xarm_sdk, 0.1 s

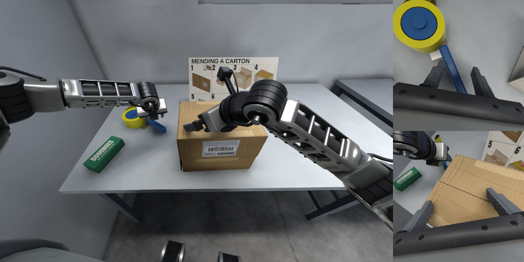R 444 52 211, 48 57 -67, 77 -64 0, 109. L 574 291 78, 46 26 -85, 49 -87 0, 55. Base. Head 10 46. Camera 119 14 491, 69 12 -72, 18 -98 0
right.set_servo_cartesian([443.6, 52.5, 210.7, 179.6, -48.1, 50.3])
right.set_gripper_position(845)
left.set_servo_cartesian([573.6, 290.5, 78.3, -180.0, -31.8, 29.1])
left.set_gripper_position(422)
base.move(0.0, 0.0, 0.0)
head.move(10.2, 45.7)

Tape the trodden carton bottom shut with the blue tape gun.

right.set_servo_cartesian([442.2, 54.1, 203.0, 180.2, -46.9, 49.5])
right.set_gripper_position(850)
left.set_servo_cartesian([574.1, 291.4, 78.1, -180.0, -31.7, 29.1])
base.move(-0.2, 0.2, 0.0)
